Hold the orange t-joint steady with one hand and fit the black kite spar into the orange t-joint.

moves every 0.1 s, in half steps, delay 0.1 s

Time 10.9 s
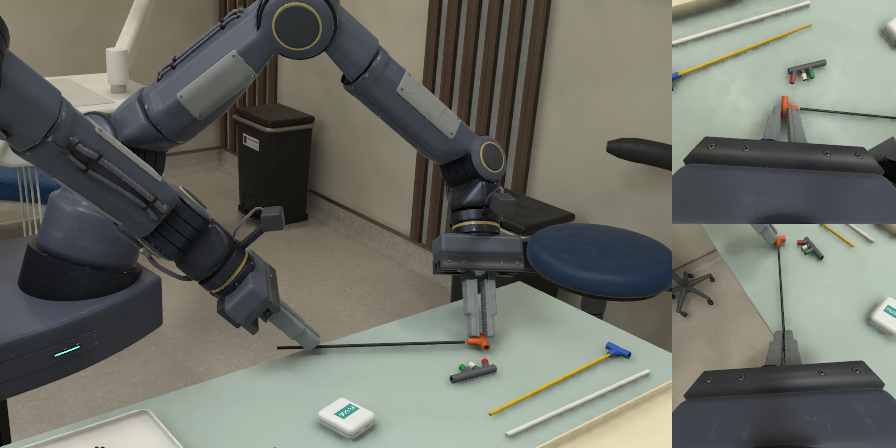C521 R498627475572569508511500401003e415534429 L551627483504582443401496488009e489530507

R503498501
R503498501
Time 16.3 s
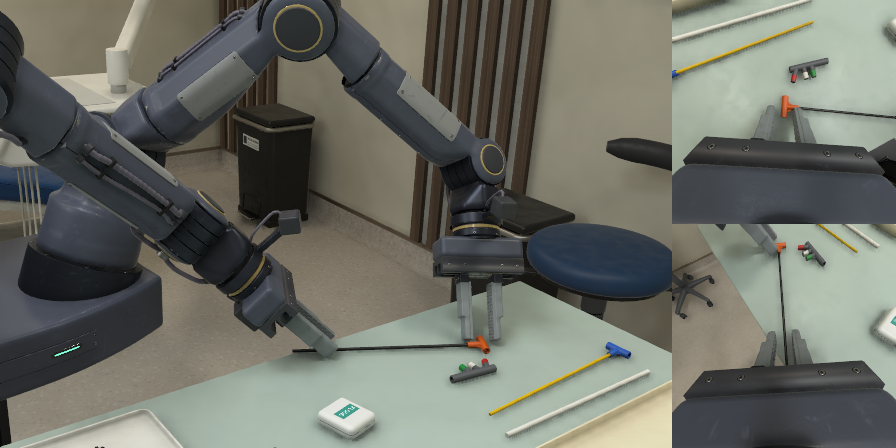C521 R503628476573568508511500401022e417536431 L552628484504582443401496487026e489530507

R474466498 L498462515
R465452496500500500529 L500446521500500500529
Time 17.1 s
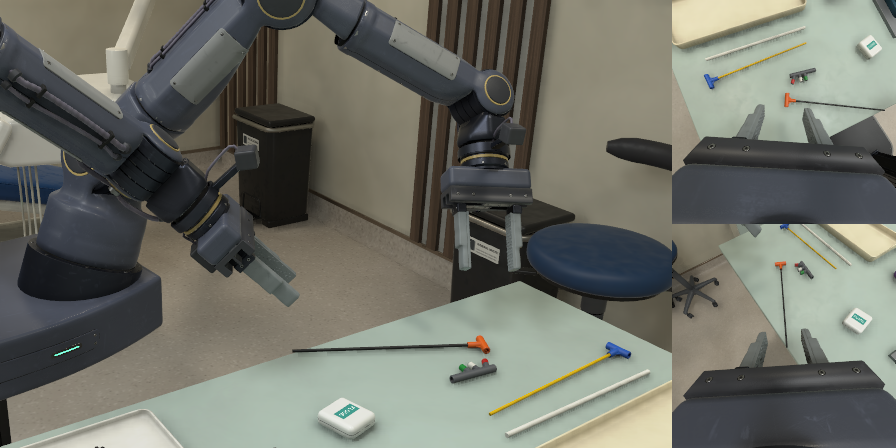C521 R489607474573568508511500401051e399518431 L554605492504582443401496487055e482521513

R489484499 L502482506e499502496
hold
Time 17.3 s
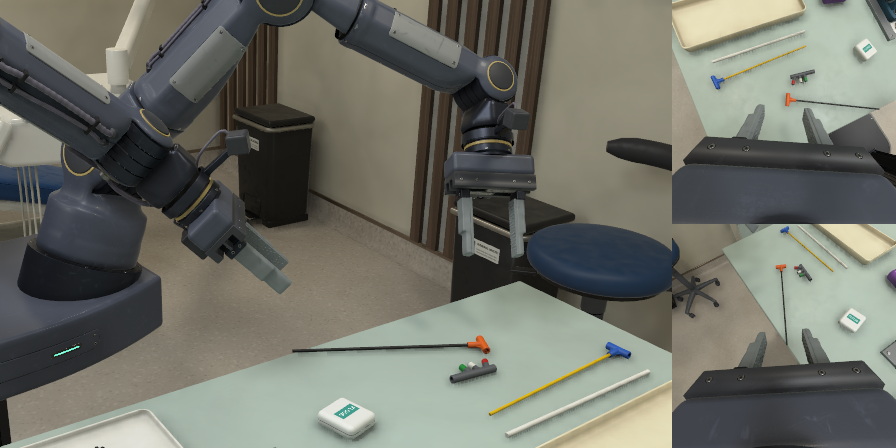C521 R488604474573568508511500401051e396516431 L554602493504582443401496487055e481521513

hold
hold
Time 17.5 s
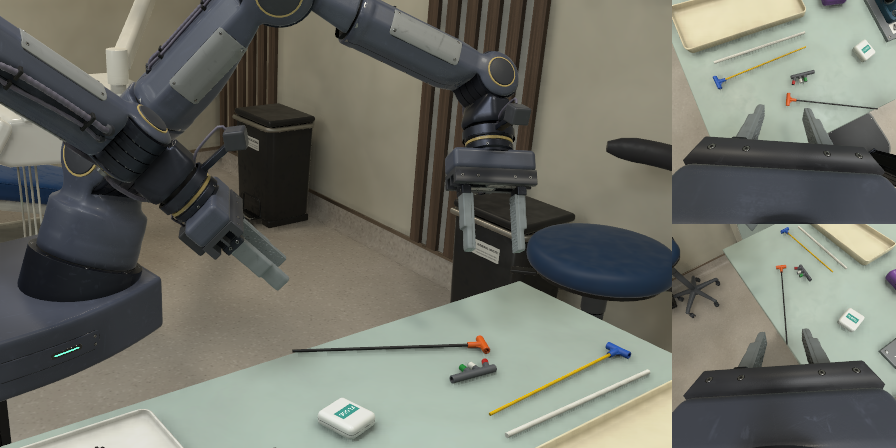C521 R487603474572568508511500401051e395515431 L555601493504582443401496487055e481521513

hold
hold
L496498499
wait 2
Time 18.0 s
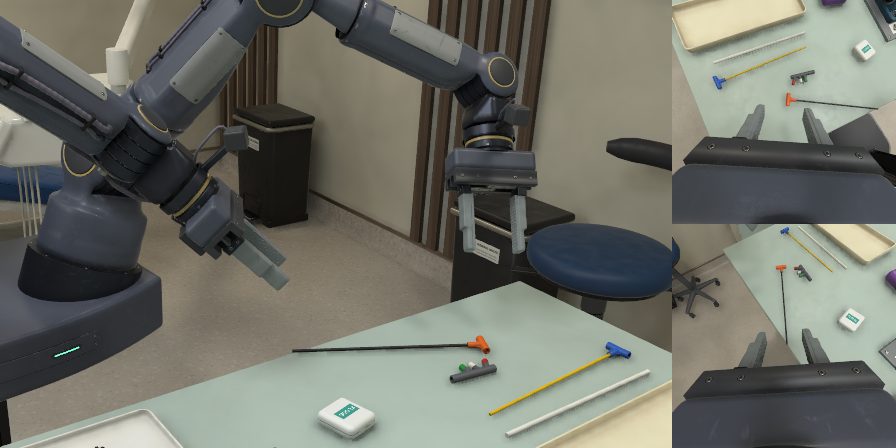C521 R487603474572568508511500401051e395515431 L555601493504582443401496487055e481521513

hold
hold
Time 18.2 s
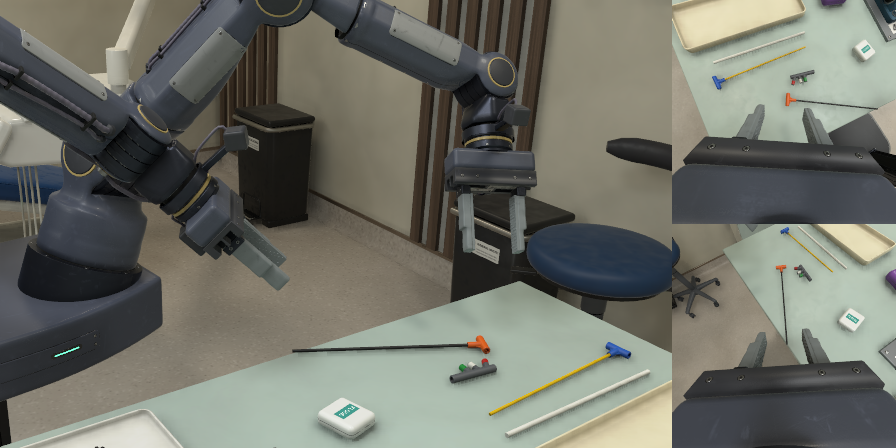C521 R487603474572568508511500401051e395515431 L554601493504582443401496487055e481521513

hold
hold
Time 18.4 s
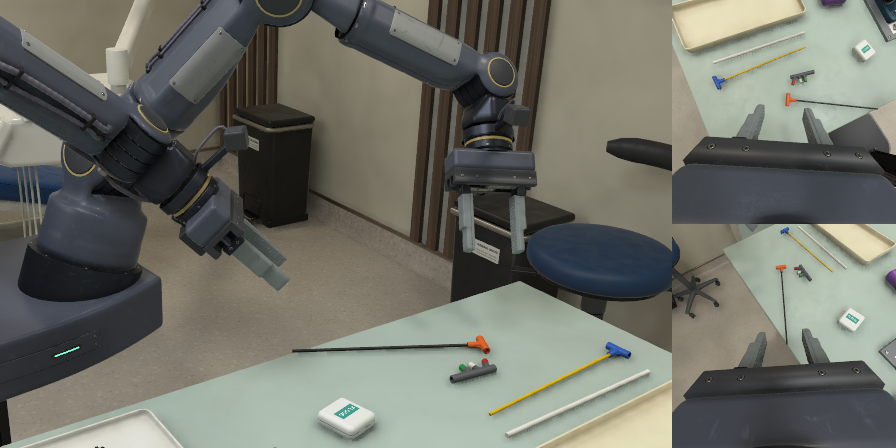C521 R487603474572568508511500401051e395515431 L554601493504582443401496487055e481521513

hold
hold
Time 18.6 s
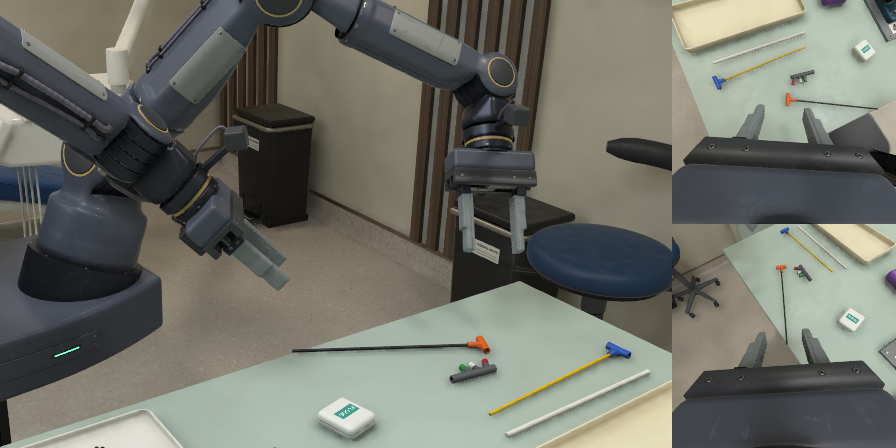C521 R487603474572568508511500401051e395515431 L554601493504582443401496487055e481521513

hold
hold
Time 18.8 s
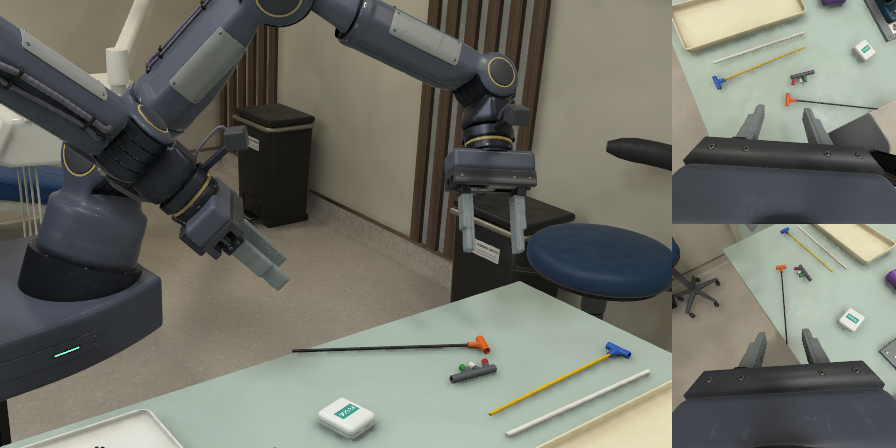C521 R487603474572568508511500401051e395515431 L554601493504582443401496487055e481521513

done
